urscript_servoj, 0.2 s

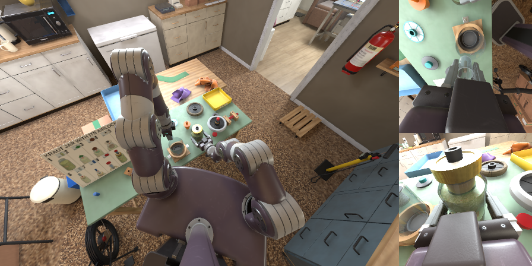R joints -35 75 61 36 -15 -68 2, 457 158 85, 63 74 -25, 76 -65 0, 90. L joints 21 32 15 126 -4 7 -81, 334 298 230, 0 1 -100, -90 -44 -1, 33. Torso joints 936. Base. Camera 7 20 935, 48 14 -87, 27 -96 0
servoj([-0.6163, 1.3039, 1.0591, 0.6318, -0.2642, -1.1803, 0.0378]) # right
rq_move(12) # right
servoj([0.3717, 0.5507, 0.2623, 2.1992, -0.0743, 0.1205, -1.4158]) # left
rq_move(165) # left
set_torso([0.936])
set_base([0.000, 0.000, 0.0000])

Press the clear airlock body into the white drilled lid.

servoj([-0.6164, 1.2993, 1.0599, 0.6353, -0.2651, -1.1749, 0.0375]) # right
rq_move(40) # right
servoj([0.2306, 0.5498, 0.2170, 2.1392, 0.0039, 0.2287, -1.3519]) # left
rq_move(193) # left
set_base([0.000, 0.000, -0.0001])
